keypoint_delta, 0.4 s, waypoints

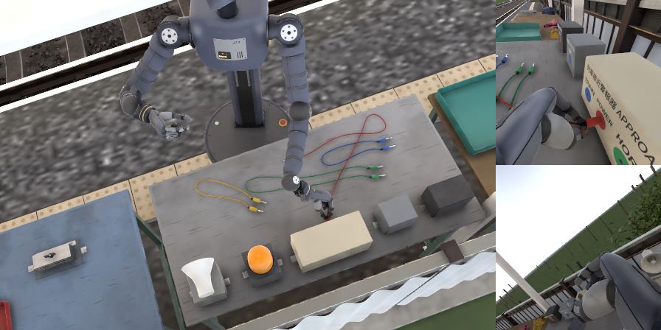R -334 1447 809, 99 12 7, 9 -20 -98, 13, tips 15 27 125, 15 66 125, 6 44 74, -10 40 66, -22 39 60. L 155 1884 602, 20 78 -60, -95 -1 -33, 0, tips 15 -39 124, 17 -55 126, 6 -45 65, -10 -42 58, -22 -41 52. Base. Camera 1930, -8 91 40, 100 9 0

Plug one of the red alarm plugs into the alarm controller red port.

R499500500501500496500501504t500500500i500500500m500500500r500500501l500500501 L499499500486500495514500505t499513501i498488499m500501508r500502507l501502507 B500500500
